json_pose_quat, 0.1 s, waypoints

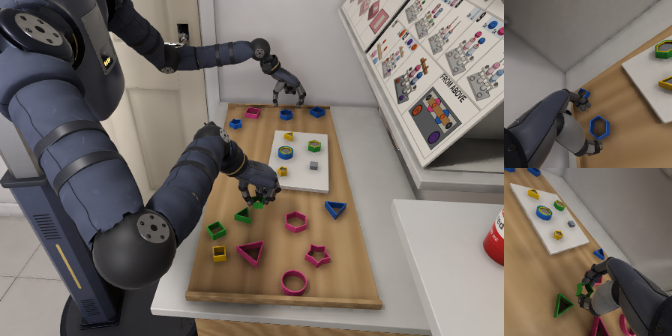R 428 -147 82, 0 0 -100, 98 19 0, 22, tips 16 29 124, 24 66 125, 6 66 125, -10 42 57, -22 41 52. L 610 358 66, 0 -1 -100, -100 10 0, 67, tips 15 -6 124, 24 -88 125, 7 -87 125, -10 -40 66, -21 -39 60. Base. Camera 336 -756 660, 10 78 -62, 99 -13 0
{"right": {"position": [0.428, -0.147, 0.082], "rotation": [0.001, 0.636, 0.771, -0.001], "gripper": 0.022, "thumb": [0.016, 0.029, 0.124], "index": [0.024, 0.066, 0.125], "middle": [0.006, 0.066, 0.125], "ring": [-0.010, 0.042, 0.057], "little": [-0.022, 0.041, 0.052]}, "left": {"position": [0.610, 0.358, 0.066], "rotation": [0.001, 0.673, -0.740, 0.003], "gripper": 0.067, "thumb": [0.015, -0.006, 0.124], "index": [0.024, -0.088, 0.125], "middle": [0.007, -0.087, 0.125], "ring": [-0.010, -0.040, 0.066], "little": [-0.021, -0.039, 0.060]}, "base": [0.000, 0.000, 0.000]}

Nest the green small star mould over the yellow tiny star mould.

{"right": {"position": [0.503, -0.027, 0.081], "rotation": [0.000, 0.585, 0.811, 0.001], "gripper": 0.007, "thumb": [0.015, 0.040, 0.121], "index": [0.023, 0.061, 0.124], "middle": [0.006, 0.060, 0.123], "ring": [-0.011, 0.043, 0.056], "little": [-0.022, 0.041, 0.051]}, "left": {"position": [0.611, 0.359, 0.064], "rotation": [0.000, 0.673, -0.740, 0.002], "thumb": [0.015, -0.005, 0.124], "index": [0.024, -0.087, 0.125], "middle": [0.007, -0.088, 0.125], "little": [-0.022, -0.039, 0.059]}, "base": [0.000, 0.000, 0.002]}
